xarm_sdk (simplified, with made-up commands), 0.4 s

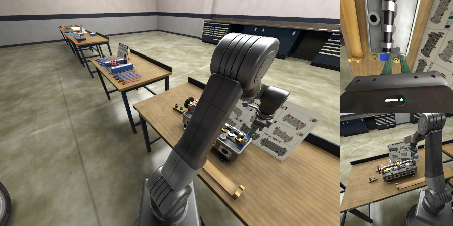R 331 -448 197, 0 1 -100, 77 -64 0, 21. Base. Camera -85 -4 703, 75 -1 -66, -2 -100 0
arm.set_servo_cartesian([330.7, -448.4, 197.1, 180.0, -0.4, 50.1])
arm.set_gripper_position(164)
base.move(0.0, 0.0, 0.0)

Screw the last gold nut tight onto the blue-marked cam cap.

arm.set_servo_cartesian([330.8, -448.7, 196.5, 180.0, -0.5, 101.3])
